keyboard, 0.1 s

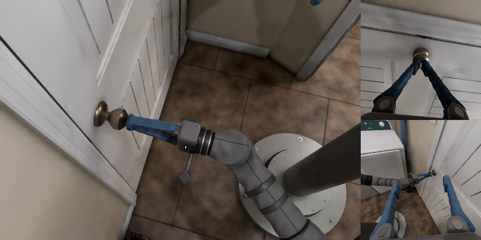R 183 413 421, -63 50 -60, -76 -25 60, 124. L -106 728 263, -96 0 27, 0 -100 1, 4. Camera 1663, 1 94 35, 100 -1 0

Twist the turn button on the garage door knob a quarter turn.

L> k8 j2 x4
